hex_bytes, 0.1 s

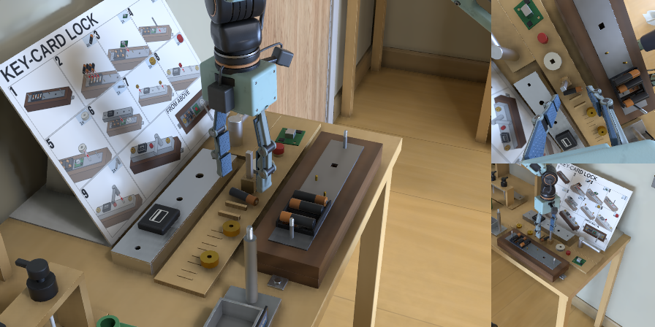R -20 602 863, 1 100 0, 79 -1 -61, 65. Base. Camera 668, -2 56 83, 100 3 0

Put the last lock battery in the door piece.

7FD801819800800800883800800800
